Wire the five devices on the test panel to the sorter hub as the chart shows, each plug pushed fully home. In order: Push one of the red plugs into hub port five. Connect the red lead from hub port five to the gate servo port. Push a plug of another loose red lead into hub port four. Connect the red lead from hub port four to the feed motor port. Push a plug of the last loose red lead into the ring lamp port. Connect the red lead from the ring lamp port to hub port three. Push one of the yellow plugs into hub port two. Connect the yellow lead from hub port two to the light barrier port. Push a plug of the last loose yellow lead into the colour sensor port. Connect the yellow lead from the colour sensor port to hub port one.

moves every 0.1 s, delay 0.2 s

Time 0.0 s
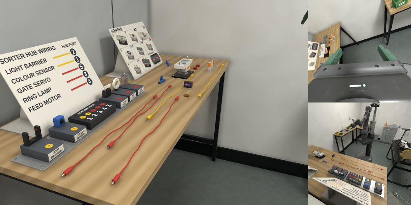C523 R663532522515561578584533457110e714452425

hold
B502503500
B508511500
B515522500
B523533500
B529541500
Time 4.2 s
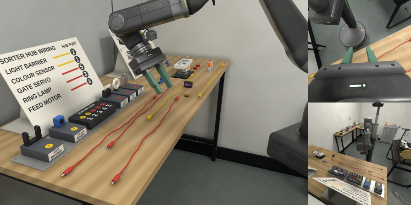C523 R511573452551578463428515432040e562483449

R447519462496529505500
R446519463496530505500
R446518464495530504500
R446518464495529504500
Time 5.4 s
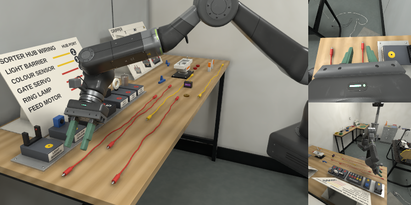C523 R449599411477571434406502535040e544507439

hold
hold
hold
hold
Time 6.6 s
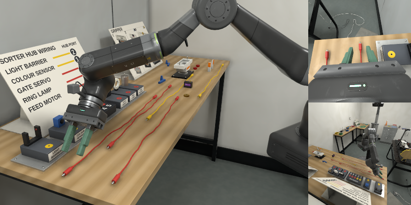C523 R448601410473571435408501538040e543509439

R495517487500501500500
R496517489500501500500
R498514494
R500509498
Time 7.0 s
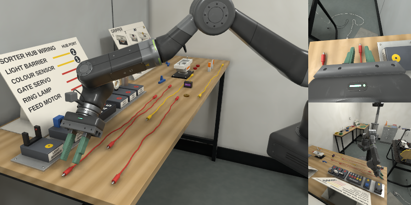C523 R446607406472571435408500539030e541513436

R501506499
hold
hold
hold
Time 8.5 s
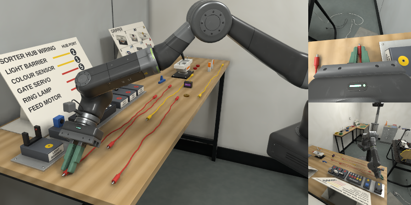C523 R445612405472571435409500541011e539516435

R502477512504497506500
R502476520508494510500
R503480528511491514500
R503486535514489518500
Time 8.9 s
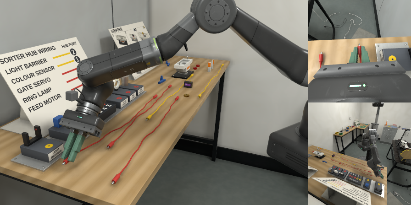C523 R446604408469572437407493537011e542511436

R504491539516488520500
R504493541517487519500
R504494542518487518500
R504494541519487518500
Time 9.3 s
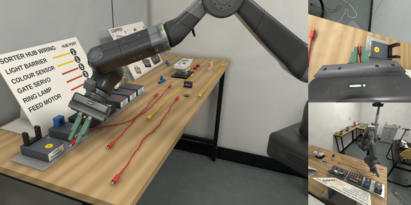C523 R447598423459575447409462516011e547502441

R504494541520487517500
R504493541520486516500
R504493541521486515500
R505494541522486513500
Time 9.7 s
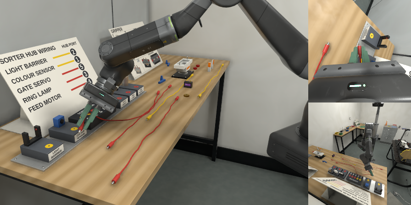C523 R448596441450576459421440485011e551496446

R505494541522486512500
R505493541522486512500
R504493541523486511500
R505493541524485510500
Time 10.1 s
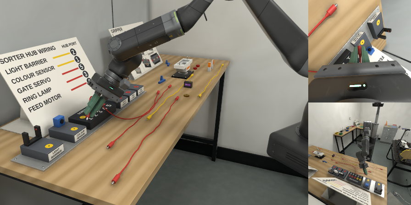C523 R450594459442577472440437450011e555492451

R505492541524485509500
R505493541524486508500
R505493541524486507500
R505493540525486506500
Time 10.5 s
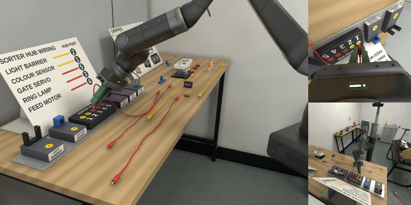C523 R452591477436575485463453420011e558489456

R505494540525487506500
R504499535522488505500
R504505530518490503500
R503510520513493502500
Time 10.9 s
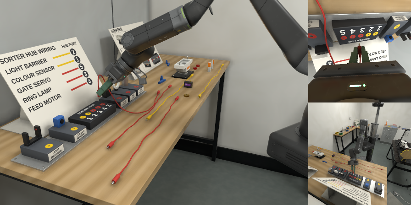C523 R453589494431573499484483403011e560488461

R503513513508496501500
R502512506
R501509502
R501505499
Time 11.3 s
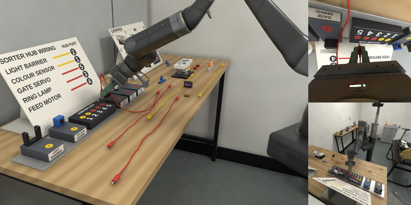C523 R454594502430571504494500400011e558491465

hold
R502499499
hold
hold
hold
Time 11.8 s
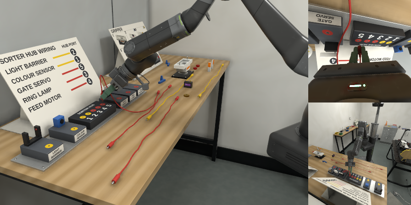C523 R454596502430571504494499400011e557492465

R500502501501500501500
R499505502
R500506502
R501505501
R501505500
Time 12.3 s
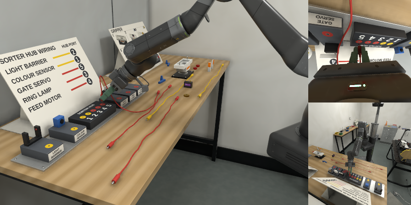C523 R454598503429570505494500400011e557493466

R501506500
R501508500
R501510500
R501511500
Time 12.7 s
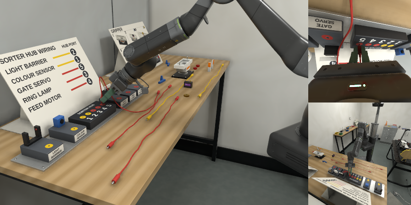C523 R454600503429570505494500400011e556495466

R501512500
R501509500
hold
hold
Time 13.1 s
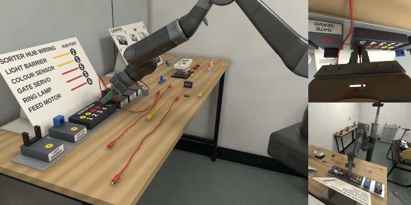C523 R454602503428569505494500400011e555496467

R501506500
R501503500499500498514
R501502500500500498507
hold
hold
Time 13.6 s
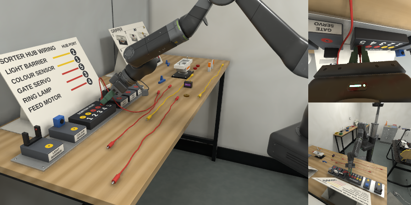C523 R454602503429570504494500400011e555496467

R502499500
R505496500
R508490500
R515480499
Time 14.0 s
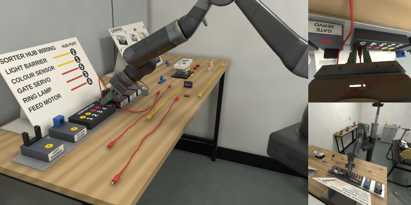C523 R454602503429571505494500400018e555496467

R521472499501499499510
R524465500504496496500
R524462502507492493500
R523466507511488490500
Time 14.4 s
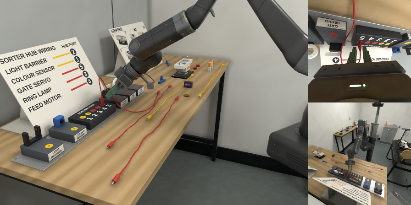C523 R460594502430571505495502400018e560489466

R522473513514486486500
R523482519516484483500
R524489525518482482500
R527496529518482482500
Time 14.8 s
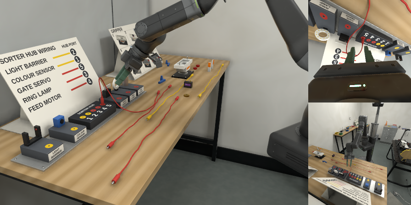C523 R470581506442581506515518403028e569480463

R529500531517483482500
R530500533517483481500
R530501533517483480500
R530501533517483480500
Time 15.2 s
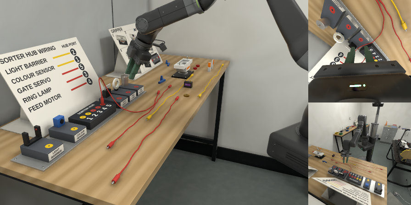C523 R481579519463592516546532417028e570479466

R530503533518483480500
R528507531518484480500
R526512528517484480500
R524518527517484480500
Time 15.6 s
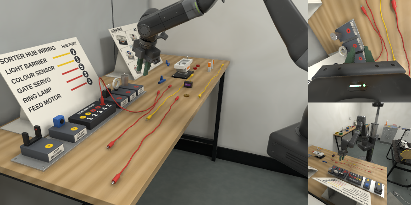C523 R494580533485593532574532441028e570481468

R523523526518485479500
R520526524518485480500
R518528522516486481500
R516528518514489485500
